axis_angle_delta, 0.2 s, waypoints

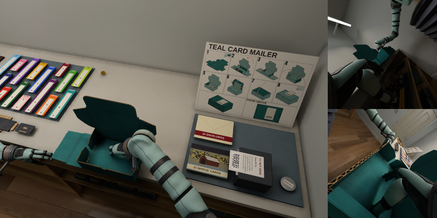R 480 -35 853, 9 2 -100, 6 100 2, 81, tips 13 -10 103, 18 90 104, 3 90 105. L 401 287 805, 20 -63 -75, -23 72 -66, 67, tips 13 0 105, 18 -79 105, 4 -79 105. Base. Camera 181 -302 1617, 59 19 -79, 27 -96 -2

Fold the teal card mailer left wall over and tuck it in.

right position: 0.0 0.0 -0.7; rotation: -0.08 0.93 0.35 0.3; gripper: 7.2; thumb: 0.2 0.4 0.1; index: 0.0 0.0 0.0; middle: 0.1 -0.1 0.1
left position: 0.1 -1.6 0.1; rotation: 0.90 0.43 -0.01 0.4; gripper: 6.7; index: 0.0 0.1 0.0; middle: 0.0 0.0 0.0
base: 0.0 0.0 0.0
